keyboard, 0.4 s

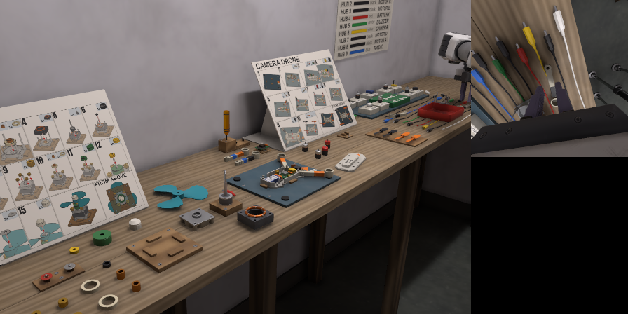R 970 461 1862, -1 100 0, 58 1 -81, 23. Base. Camera 504, 0 36 93, 100 0 0

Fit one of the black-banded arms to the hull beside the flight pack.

> d3 f25 s2
